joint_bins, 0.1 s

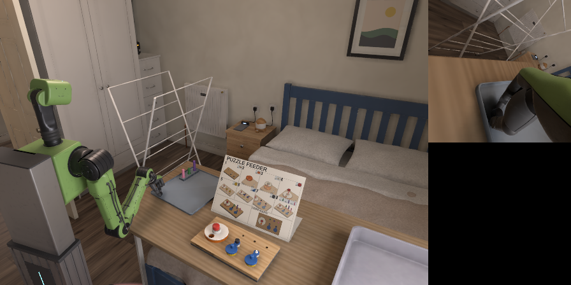R joints 1 1 120 -82 -25, 476 -176 19, 10 -27 -96, 94 34 0, 6, tips 15 32 124, 15 62 125, 6 44 69, -10 40 60. Torso joints 696. Base. Camera -710 -938 995, 85 31 -44, 33 -94 -2

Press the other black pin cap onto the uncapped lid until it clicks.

129 128 128 128 128 0 128 128 128 128 128 128 128 128 128 128 128 128 128 128 128 128
